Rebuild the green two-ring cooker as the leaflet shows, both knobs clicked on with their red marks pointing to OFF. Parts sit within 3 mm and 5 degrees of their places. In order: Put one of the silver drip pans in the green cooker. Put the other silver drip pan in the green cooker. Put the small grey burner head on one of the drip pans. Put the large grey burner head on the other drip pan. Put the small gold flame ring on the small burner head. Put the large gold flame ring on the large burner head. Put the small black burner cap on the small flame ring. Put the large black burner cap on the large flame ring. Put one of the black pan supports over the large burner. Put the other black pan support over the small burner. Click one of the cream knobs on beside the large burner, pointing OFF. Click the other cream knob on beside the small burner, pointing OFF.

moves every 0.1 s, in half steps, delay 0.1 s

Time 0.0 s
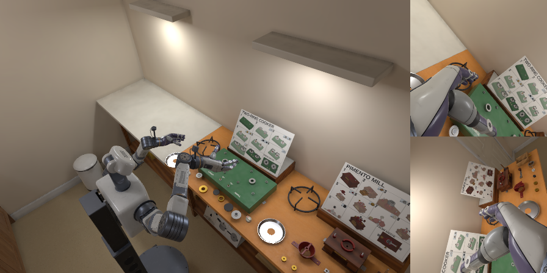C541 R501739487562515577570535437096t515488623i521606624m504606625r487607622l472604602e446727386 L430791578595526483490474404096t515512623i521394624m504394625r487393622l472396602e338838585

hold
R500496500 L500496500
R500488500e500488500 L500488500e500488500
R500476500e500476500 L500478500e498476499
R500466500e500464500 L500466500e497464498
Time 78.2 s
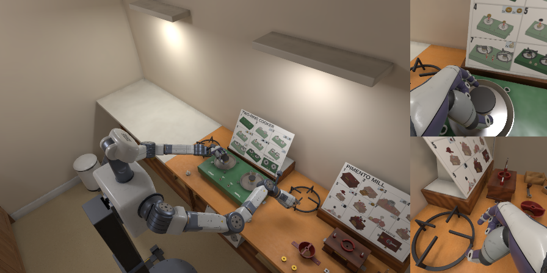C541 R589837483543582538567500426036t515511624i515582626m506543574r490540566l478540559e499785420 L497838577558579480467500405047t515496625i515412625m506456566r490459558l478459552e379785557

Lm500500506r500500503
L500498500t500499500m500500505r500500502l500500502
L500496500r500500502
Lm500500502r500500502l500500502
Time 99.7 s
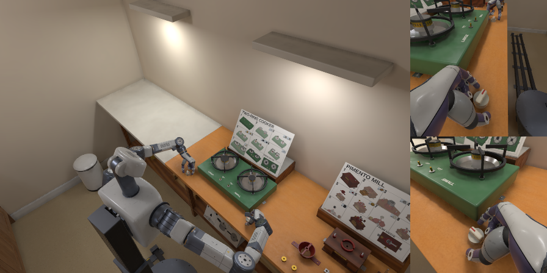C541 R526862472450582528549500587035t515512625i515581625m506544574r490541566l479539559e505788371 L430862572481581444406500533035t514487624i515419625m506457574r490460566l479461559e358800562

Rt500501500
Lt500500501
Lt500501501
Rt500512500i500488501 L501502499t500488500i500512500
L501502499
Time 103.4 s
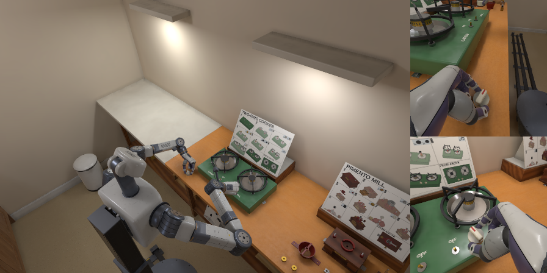C541 R505835515506582557600499491016t516524624i516566625m507545563r490542556l478541551e506812413 L431862572481581444406500533017t516475624i515433625m507455565r490458557l478459552e358799562

R477526545500528500500t501510498i501490497
R487528524500518500500t500506499i500494499
R496518507i501494499m500500501r500500501
hold
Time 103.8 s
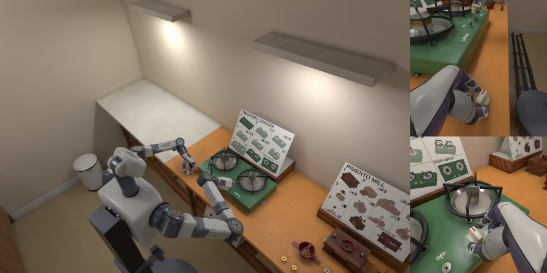C541 R500840525517582555596500471017t516524624i515566625m507545563r490543556l478541551e499819431 L431862572481581444406500533017t516475624i515433625m507455565r490458557l478459552e358799562

Rl501500501
hold
Rm500500501
R500502500499500499500t501511498i502488497r500499500
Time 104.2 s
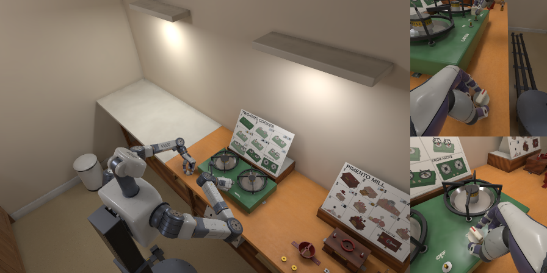C541 R500840525517582555595500470017t516524624i515567625m507545563r490543557l479541552e498820432 L431862572481581444406500533017t516475624i515433625m507455565r490458557l478459552e358799562

R497504500499498499500t501515497i502485496
R497506500m500500499r500500499l500500499
R500508500t501516496i502484495
R500512500
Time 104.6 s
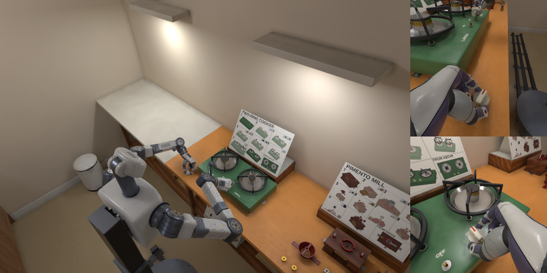C541 R500841525517582554596499471016t516524624i515566625m507545564r490543557l479541551e498820432 L431862572481581444406500533017t516475624i515433625m507455565r490458557l478459552e358799562

R500512500
R500512500
R500512500
R500512500
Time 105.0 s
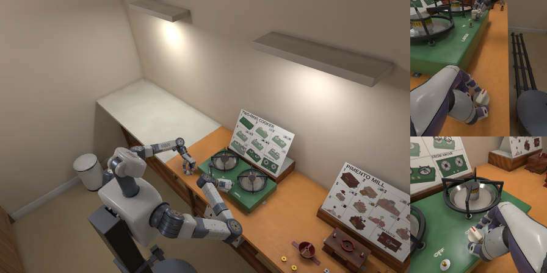C541 R500844525517582554596499471016t516524624i515566625m507545563r490543556l478541551e498821431 L431862572481581444406500533017t516475624i515433625m507455565r490458557l478459552e358799562

R500508500
hold
hold
R500502500500496500500
R500504500500492500500
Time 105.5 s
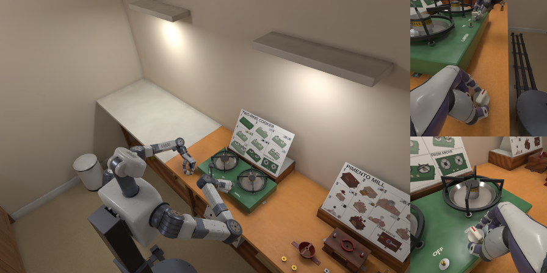C541 R500845525517582555596499471016t516524624i515566625m507545563r490543556l478541551e497821430 L431862572481581444406500533017t516475624i515433625m507455565r490458557l478459552e358799562

R500508500
R500514500499496501500t500517496i503483495
R500518500t500521494i504480493
R500522500t500524493i504476492
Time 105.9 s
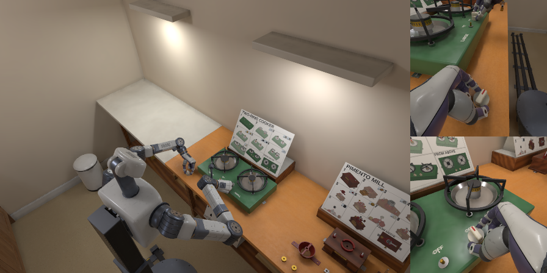C541 R500845525515582555597499475016t517524624i515566625m507545563r490543556l478541551e498821429 L431862571481581444406500533017t516475624i515433625m507455565r490458557l478459552e358799562

R501526501t499527491i503474490
R501526501t499530489i504471488
Rt500533487i506468486
R500518503t501532488
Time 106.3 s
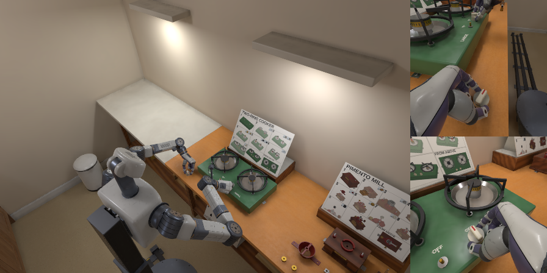C541 R500846525515581556597499475015t517525624i515565625m507545563r490543556l478541551e498821428 L431862571481581444406500533017t516475624i515433625m507455565r490458557l478459552e358799562

R500510503
R500502503t501532488e504494504
R500496503
R500492503
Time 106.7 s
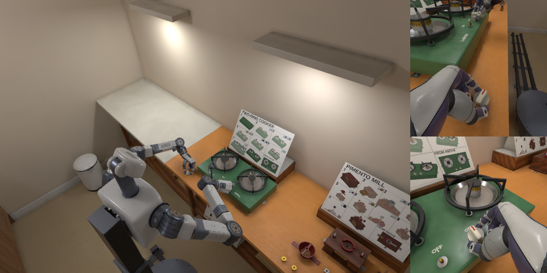C541 R500846525515582555597499475015t517525624i516565625m507545563r490543556l478541551e498821429 L431862571481581444406500533017t516475624i515433625m507455565r490458557l478459552e358799562

hold
Rt502529490i504471488l500501500
R500494500501500499500t503533488i505468486
hold
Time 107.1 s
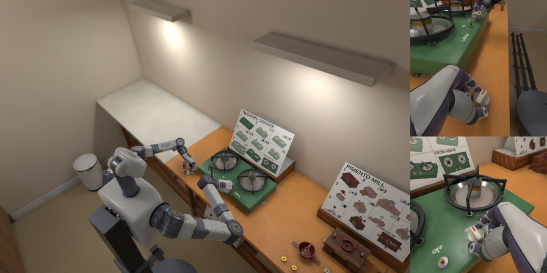C541 R500846525515583554597499475015t516525624i516565625m507545563r490543556l478542551e498820429 L431862572481581444406500533017t516475624i515433625m507455565r490458557l478459552e358799562

hold
Rt502517496i503483495 L501480499500494500500
R500496500t501500500i501500500 L504460496500486500500
R500498500t501498500i501502500 L509450495500476500500
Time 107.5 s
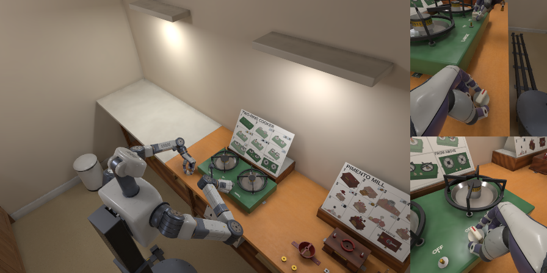C541 R500845525515582555597499475016t516525624i515566625m507545563r490543556l478542551e498820429 L431861571481581444405500532017t516475624i515433625m507455565r490458557l478459552e357799562

Rt501497500i501504500 L513452490500466500500
Rt500491499i500510500m500499503r500499502l500499501 L520454486500460500500
R499498499t500492500m500500506r500498504l501498505 L524460482499460499500
R499492499t499496500i499505500m500500506r500499503l500499503 L530464479499460499500t499494499i501507499e455478505
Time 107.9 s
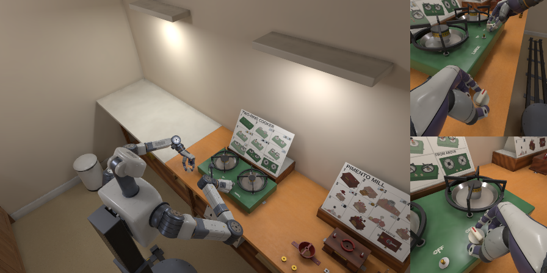C541 R500845525515582555597499475023t516520624i516571625m507544564r490543557l478542551e498820429 L435851570494581442401500511017t516475624i515433625m507455565r490458557l478459552e345795564

R501486499t499500500i499501500m499500506r500499506l501499505 L534468478500460500500
R501480499m499499505l500499504 L536470477500460500500
R503476494t500501500r500499505 L537476475500458500500
R503470489m500500502l500500502 L540480475500460500500
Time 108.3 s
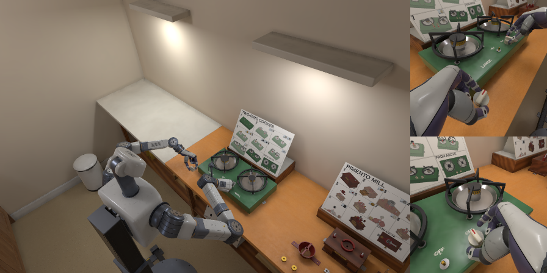C541 R500842525515582555597499475030t515516624i515577625m506544572r490541563l479540557e499819429 L442844565510581442402500482017t515476624i515433625m507455565r490458557l478459552e337790565

R505464485 L542480474500460500500
R506462480l501500501 L540484472500460500500
R510462473e519482485 L539486474499462499500
R512460466e522478476 L540488472499462499500e518488505
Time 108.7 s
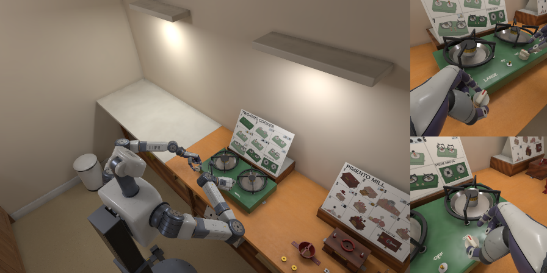C541 R501835522515582555597499475029t515516624i515577625m506544574r490540566l479540559e500818428 L451841560526581448411500455017t515476624i515433625m507455565r490458557l478459552e337784567

R515460461 L540490472500462500500t502493499e524514499
R516462454 L543490470500460500500e528532495
R518466449 L543492473500460500500
R518468447 L546492473500458500500t500492498i501508498m500500499
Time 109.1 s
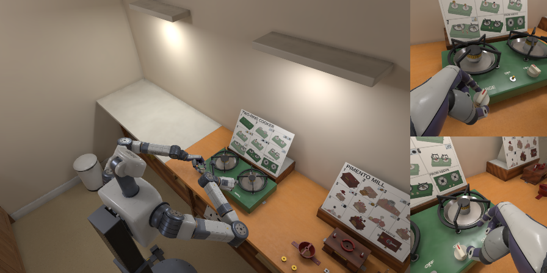C541 R504827514515582555597499475029t515516624i515577625m506544574r490540566l479539559e505813422 L460838555539581456425500434017t516475624i515433625m507455565r490458557l478459552e341785567

R518470447 L546494473500458500500t500491498i501509498r500499499
R518474447 L547496471501458499500t500489497i501511497m500500499l500500499
R519476448 L547500471501458499500t500491498i501509497m500500499r500499499
R518482452 L547500468500460500500t501490498i502511497e580536476
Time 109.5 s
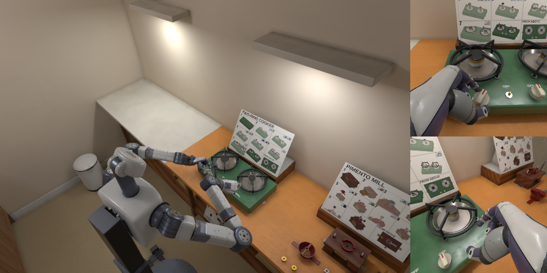C541 R508821503515582555597499475029t515516624i515577625m506544574r490540566l479539559e508809412 L470837550550581469447500415016t516475624i515433625m507455564r490457557l478459552e351795564

R515486458e509474452 L546502470500460500500t501488497i502512497l500499500e584530472
R513488462 L547506468500460500500t501486497i502514497e588528465
R513488468 L546510470500460500500t501485496i502514496e590528458
R509492475 L542512471500464500500t501487497i502513496r500500499
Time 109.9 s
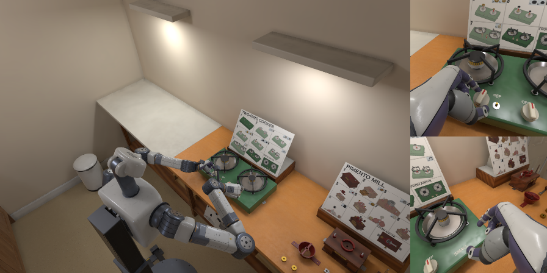C541 R511817494515582555597499475029t515516624i515577625m506544574r490540566l479539559e510804402 L480837544557580484473500404016t516475624i515434625m507455563r490457556l478458551e368802559

R506494480 L533518477501472501500t501489498i502511497
R504496487 L520516486501482501500t500492498i501508498m500499499
L509508495t500494499i501506499m500499500
Lm500500501r500500501l501501500
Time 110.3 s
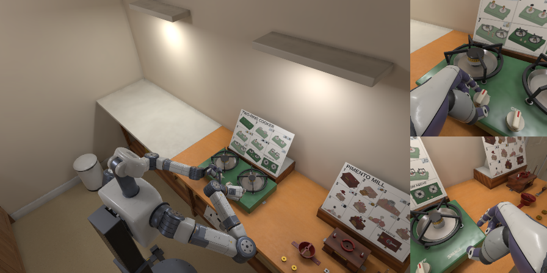C541 R513816490515582555597499475029t515516624i515577625m506544574r490540566l479539559e510802396 L487840540559581496493500400016t516475624i515434625m507455563r490457556l478458551e381807551

hold
Ll501501501
Lt500491498i501509498m500500501
L500502500500496500500t501485496i502514496
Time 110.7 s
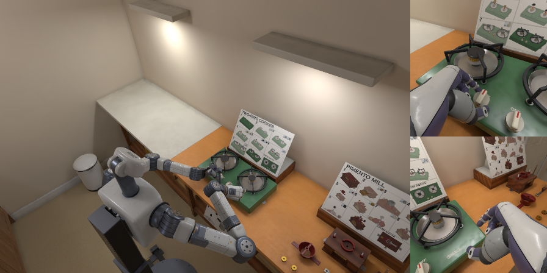C541 R513816490515582555597499475029t515516624i515577625m506544574r490540566l479539559e510802396 L487840540559581497494500400017t516476624i515433625m507455564r490457557l478459552e382807551

L500506500m500500499l500499500
L499510499500496500500t501484496i502516495r500500499l500499499
L500512500
L500512500
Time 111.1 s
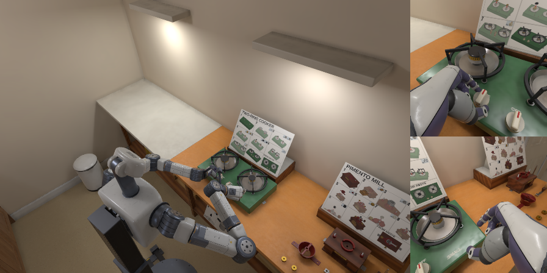C541 R513816490515582555597499475029t515516624i515577625m506544574r490540566l479539559e510802396 L487842540559581498497500400016t516475624i515434625m507455563r490457557l478458551e382808550

L500512500
L500512500
L500512500
L500510500
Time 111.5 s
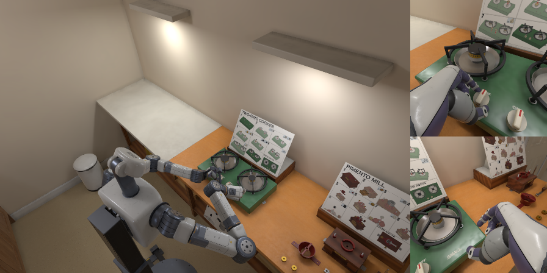C541 R513816490515582555597499475029t515516624i515577625m506544574r490540566l479539559e510802396 L487844540559581498497500400016t516475624i515434625m507455563r490457556l478458551e382809549

hold
hold
L500502500500506500500
L500504503500512500500e487492512
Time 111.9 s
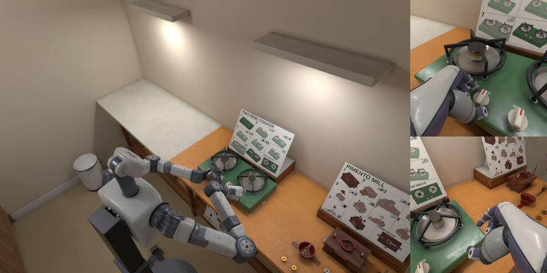C541 R513816490515582555597499475029t515516624i515577625m506544574r490540566l479539559e510802396 L487845540559581498497500400016t516475624i515434625m507455563r490457556l478458551e382810549

L500508503500510500500
R500500500 L500514500t501481495i503518495
L500518500t501477493i504521493
L500522500t501474492i504524491
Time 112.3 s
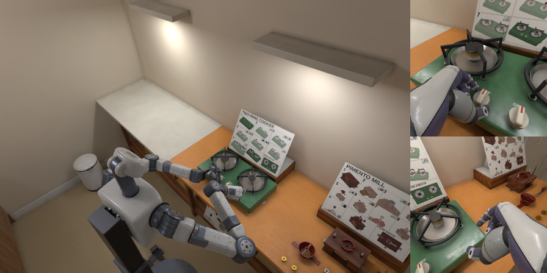C541 R512816489515582555597499475029t515516624i515577625m506544574r490540566l479539559e510802396 L487846540560580495491501400015t517475624i515434625m507455563r490457556l478458551e380809551

L501526499t501471490i504528489
L503528500t500468488i504530487
L503522500t500467487i504531486
L504516501t500467487i502532486
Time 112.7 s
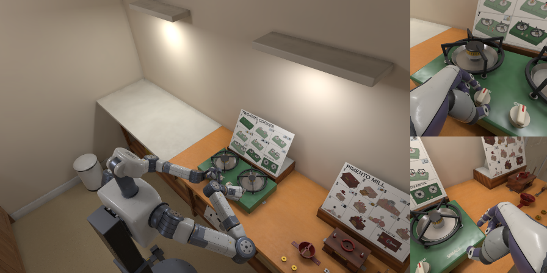C541 R512816489515582555597499475029t515516624i515577625m506544574r490540566l479539559e510802396 L486846540560580495491501400015t519474624i518435625m507455563r490457556l478458551e380810550

L504510501
L501502501
L503496500
L503492500
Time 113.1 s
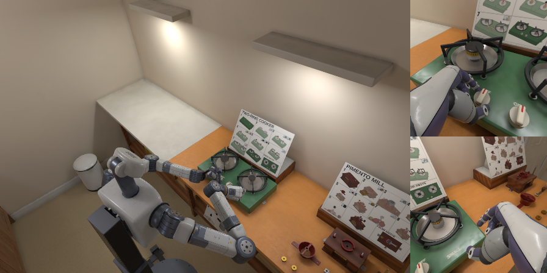C541 R513816489515582555597499475029t515516624i515577625m506544574r490540566l479539559e510802396 L487846540559580495491501400015t518474624i516435625m507455563r490457556l478458551e380809550

hold
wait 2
Lt501482495i502517495
Lt501500500i500501500
L500498500t500502500i500498500
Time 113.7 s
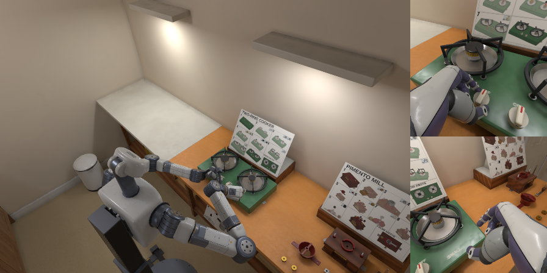C541 R513816490515582555597499475029t515516624i515577625m506544574r490540566l479539559e510802396 L487845540559581495491500400016t516475624i515434625m507455563r490457556l478458551e380809550

L500500500t501504500i501496500e500494503
L500500500t501509500i501490500m500501503r500501502l500501501
L499496501t500515500i500483500m500500506r500502504l500500503
L496488501t499511500i499488500m500500506r500501503l500501503
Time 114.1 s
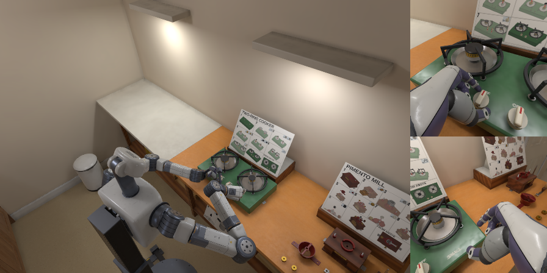C541 R513816490515582555597499475029t515516624i515577625m506544574r490540566l479539559e510802396 L487845540559581495491500400027t517482624i516426626m507456565r490458557l478459552e380808551

L494476503t499505500m499500506r500501506l501502506
L484464507m499501505r500501505
L473456515m500501504r500501505l500500503
L457450522r500500502l500500502e464474532
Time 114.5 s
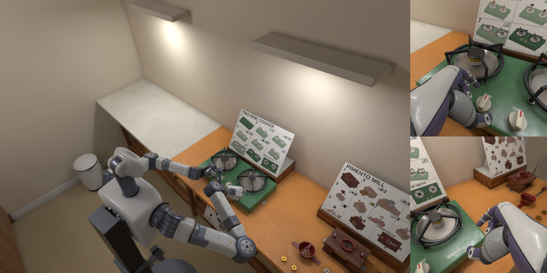C541 R513816490515582555597499475029t515516624i515577625m506544574r490540566l479539559e510802396 L485839541559581495491500400039t516491624i515417625m506456573r490460564l479461558e379807552

L446444530m500500501r500500501e450468537
L434442536r500500501e438468537
L429446538e430470534
L426450538e424472531
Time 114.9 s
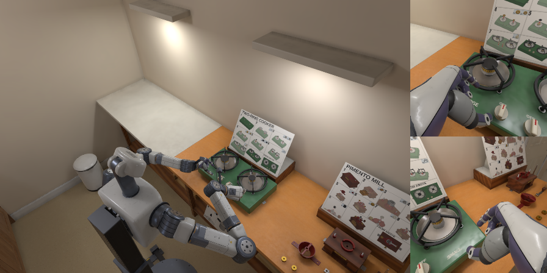C541 R513816490515582555597499475029t515516624i515577625m506544574r490540566l479539559e510802396 L473828547559580495491500400039t516490625i515417625m506457574r490460566l478461559e370801559

L429454538e423472527
L437462533e429474521
L447470529
L459478523
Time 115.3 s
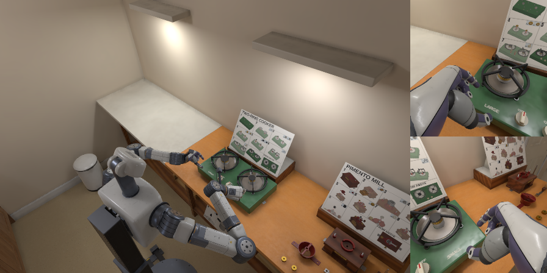C541 R513816490515582555597499475029t515516624i515577625m506544574r490540566l479539559e510802396 L459819554559580495491500400039t515490625i515417625m506457574r490460566l478461559e355795564

L469484516
R500500500 L483492508
hold
hold
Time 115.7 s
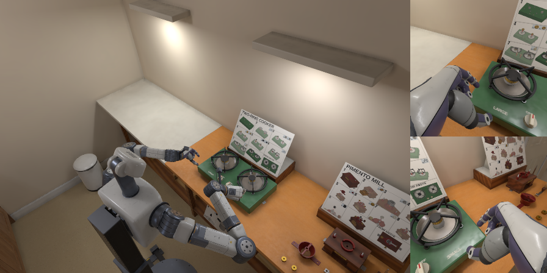C541 R513816490515582555597499475029t515516624i515577625m506544574r490540566l479539559e510802396 L453816557559581495491500400039t515490625i515417625m506457574r490460566l478461559e347793565

hold
hold
L500500500
hold
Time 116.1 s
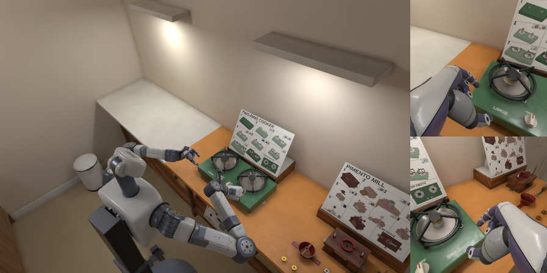C541 R513816490515582555597499475029t515516624i515577625m506544574r490540566l479539559e510802396 L453816557559581495491500400039t515490625i515417625m506457574r490460566l478461559e347793565

hold
hold
hold
hold
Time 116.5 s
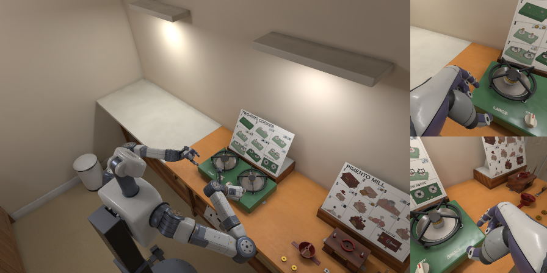C541 R513816490515582555597499475029t515516624i515577625m506544574r490540566l479539559e510802396 L453816557559581495491500400039t515490625i515417625m506457574r490460566l478461559e347793565

done
